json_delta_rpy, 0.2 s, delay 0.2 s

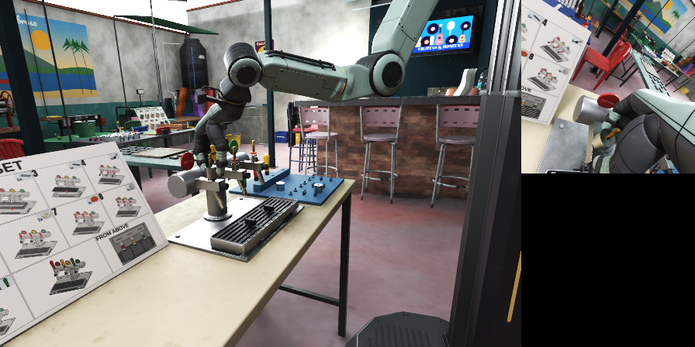R 607 285 976, -1 0 -100, 83 -55 -1, 40, tips 20 28 148, 31 88 150, 8 85 150, -14 49 79. Base. Camera 260 948 1149, 31 -92 -25, -95 -31 -4

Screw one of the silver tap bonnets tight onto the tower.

{"arm": {"position": {"x": -0.4, "y": -0.5, "z": 0.2}, "rotation": {"roll": 0.0, "pitch": -0.2, "yaw": 14.5}, "grip": 0.31}}
